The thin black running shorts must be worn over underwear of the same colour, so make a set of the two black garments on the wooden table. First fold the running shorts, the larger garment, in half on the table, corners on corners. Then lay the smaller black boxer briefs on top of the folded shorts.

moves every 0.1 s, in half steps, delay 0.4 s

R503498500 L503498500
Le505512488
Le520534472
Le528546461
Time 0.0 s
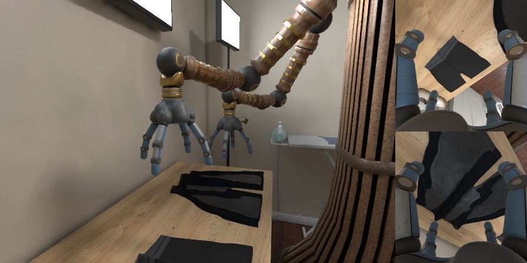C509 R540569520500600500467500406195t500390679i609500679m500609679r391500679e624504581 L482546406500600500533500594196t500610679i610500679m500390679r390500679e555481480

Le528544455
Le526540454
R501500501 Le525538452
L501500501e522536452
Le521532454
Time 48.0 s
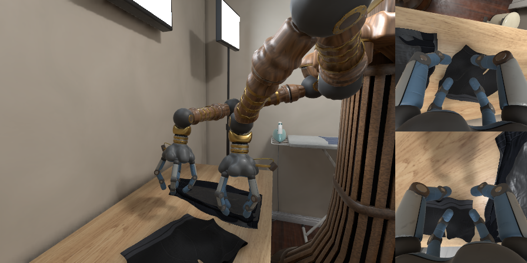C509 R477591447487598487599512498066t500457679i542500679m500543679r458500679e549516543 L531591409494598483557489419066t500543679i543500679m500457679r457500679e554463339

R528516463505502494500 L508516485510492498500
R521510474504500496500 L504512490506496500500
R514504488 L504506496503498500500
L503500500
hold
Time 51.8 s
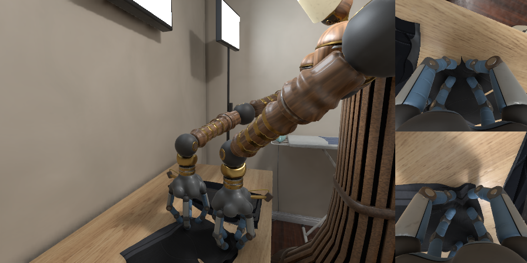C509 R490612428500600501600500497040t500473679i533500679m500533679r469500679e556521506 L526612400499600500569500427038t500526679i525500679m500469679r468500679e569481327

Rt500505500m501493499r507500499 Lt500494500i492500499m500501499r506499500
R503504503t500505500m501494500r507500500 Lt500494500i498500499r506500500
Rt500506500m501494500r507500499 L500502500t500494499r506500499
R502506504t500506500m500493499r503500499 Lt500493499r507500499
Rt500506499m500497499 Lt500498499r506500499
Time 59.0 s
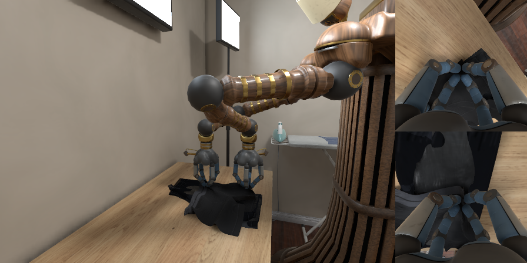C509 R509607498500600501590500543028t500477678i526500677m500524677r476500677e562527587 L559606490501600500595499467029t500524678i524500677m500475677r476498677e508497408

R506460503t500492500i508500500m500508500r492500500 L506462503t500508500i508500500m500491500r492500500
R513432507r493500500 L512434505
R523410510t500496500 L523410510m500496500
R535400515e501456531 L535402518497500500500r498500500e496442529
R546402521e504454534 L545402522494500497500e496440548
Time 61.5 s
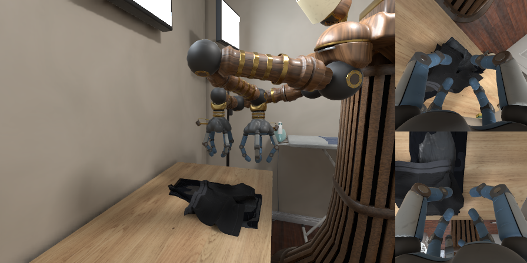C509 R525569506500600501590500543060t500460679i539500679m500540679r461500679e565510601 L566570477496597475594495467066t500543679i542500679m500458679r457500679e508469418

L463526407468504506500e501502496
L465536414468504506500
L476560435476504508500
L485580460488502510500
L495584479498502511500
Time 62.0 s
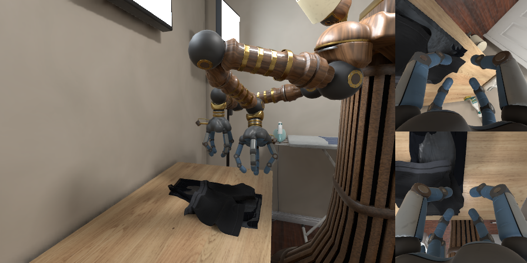C509 R525569506500600501590500543060t500460679i539500679m500540679r461500679e565510601 L555574447488584446594492467066t500543679i542500679m500457679r457500679e509466411

L500578492506502511500e494562516
L503566494508500510500
L500550492507500507500
L496534483
L493520472
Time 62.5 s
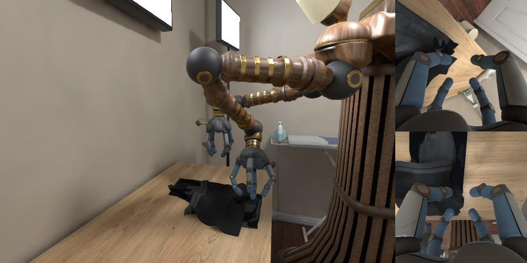C509 R525569506500600501590500543060t500460679i539500679m500540679r461500679e565510601 L549593433482575436594494466066t500543679i542500679m500457679r457500679e507482415

L491506468501500501500
L490494466
L490488466e507470466
L490490466
L490498466e512496451
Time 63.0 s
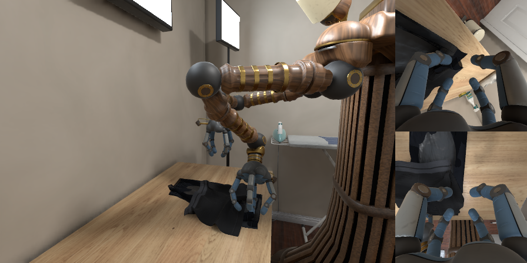C509 R525569506500600501590500543060t500460679i539500679m500540679r461500679e565510601 L547604428479576439594499466066t500543679i542500679m500457679r457500679e507487410

L489504468e516512436
L492500471497500497500e513506450
L493486475495500493500e510478468
L495466485494500489500
L497450494494500483500
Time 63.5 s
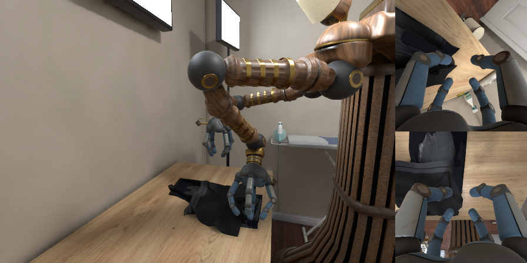C509 R525569506500600501590500543060t500460679i539500679m500540679r461500679e565510601 L544602419479576439594500466066t500543679i543500679m500457679r457500679e510483397

L499432499493500480500
L500418497499498480500e533436441
L498410496509494481500e555428404
L496408496520492481500
L492420500526492480500
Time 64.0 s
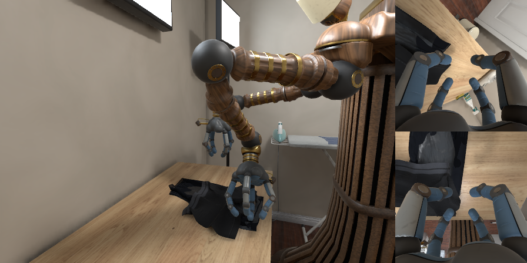C509 R525569506500600501590500543060t500460679i539500679m500540679r461500679e565510601 L542595414487576436593488466066t500543679i543500679m500457679r457500679e514471390

L487436502528490482500e587454396
L482450505529490480500e584512384
L479460505529490480500e576552390
L480472504526490483500e559548421
L485480505522492488500e543528450
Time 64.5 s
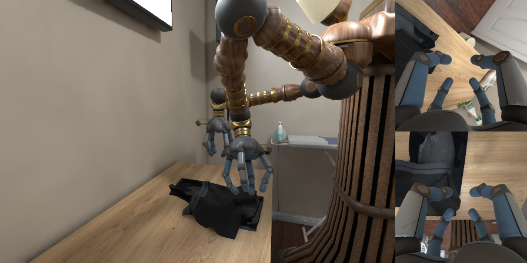C509 R525569506500600501590500543060t500460679i539500679m500540679r461500679e565511601 L541574414503584446592477468066t500543679i543500679m500457679r457500679e529453369

L488484508517494491500
L492488506511496494500
L497492503
hold
L501498501500500500500
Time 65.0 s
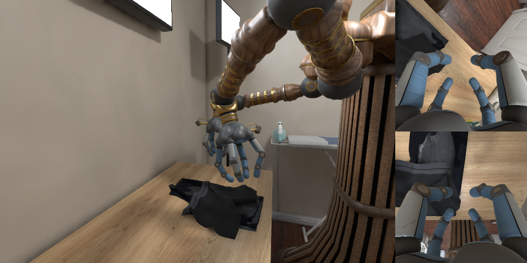C509 R525569505500600501590500543060t500460679i539500679m500540679r461500679e565510601 L537564416521593469590470469066t500543679i543500679m500457679r457500679e548459345

L501500501
hold
hold
hold
hold
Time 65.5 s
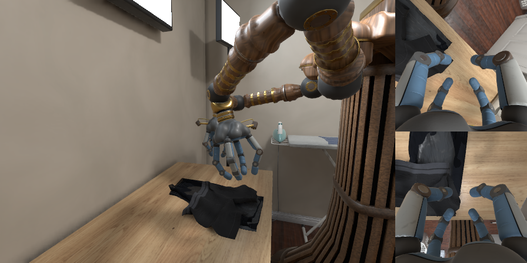C509 R525569506500600501590500543060t500460679i539500679m500540679r461500679e565511601 L535563417524594475590468469066t500543679i543500679m500457679r457500679e551460343

hold
hold
hold
hold
hold
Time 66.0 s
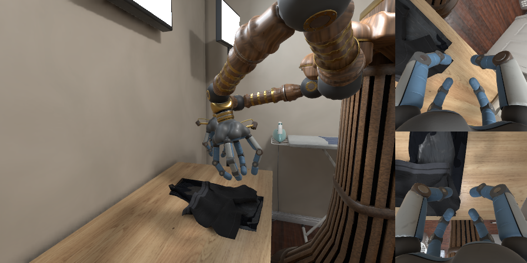C509 R525569506500600501590500543060t500460679i539500679m500540679r461500679e565511601 L535563417524594475590468469066t500543679i543500679m500457679r457500679e550460343

hold
hold
hold
hold
hold
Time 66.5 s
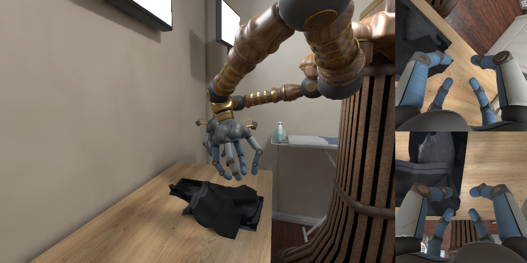C509 R525569506500600501590500543060t500460679i539500679m500540679r461500679e565511601 L535563417524594475590468469066t500543679i543500679m500457679r457500679e550460343

done
